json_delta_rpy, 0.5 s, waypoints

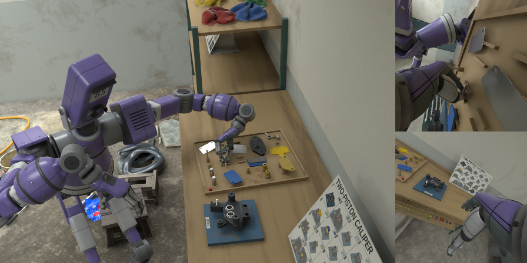R 481 -54 1089, 0 1 -100, 67 74 1, 96, tips 15 -12 123, 21 106 124, 4 106 125, -13 107 122. L 232 512 847, 50 -35 -79, 51 86 -6, 0, tips 15 -38 124, 16 -54 125, 6 -44 73, -10 -40 65. Base. Camera 1479 -371 2014, -71 43 -55, 56 83 -7

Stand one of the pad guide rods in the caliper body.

{"left": {"position": {"x": 0.3, "y": 0.1, "z": 23.0}, "thumb": {"thumb_x": -0.1, "thumb_y": -8.7, "thumb_z": -2.9}, "index": {"index_x": 0.9, "index_y": 7.7, "index_z": -1.9}, "middle": {"middle_x": 0.0, "middle_y": -0.1, "middle_z": -5.6}, "ring": {"ring_x": 0.0, "ring_y": 0.0, "ring_z": -5.7}}, "base": {"forward": 0.0, "left": -0.1, "turn_left": 0.0}}
